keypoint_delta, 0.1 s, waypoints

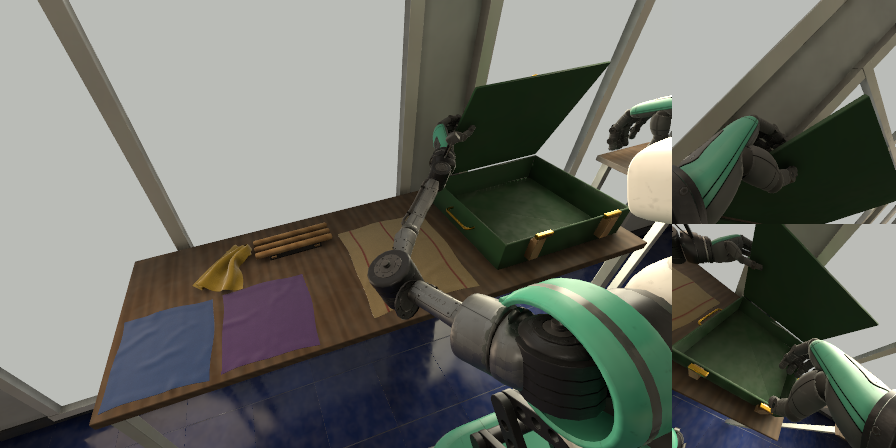R 629 375 652, 0 100 0, -29 0 96, 45, tips 15 17 124, 21 77 125, 4 77 125, -12 77 122, -28 80 110. L 346 389 889, 86 -7 51, 50 29 -81, 26, tips 16 -26 124, 21 -67 125, 4 -67 125, -12 -68 122, -27 -70 109. Base. Camera 700, -5 63 77, 100 8 0

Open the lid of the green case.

R500500500501500496499500504t500499500m500499500r500500500l500500500 L500500500499499503504502496t499496499i500500500m500501500r500500500l500500500 B509500500
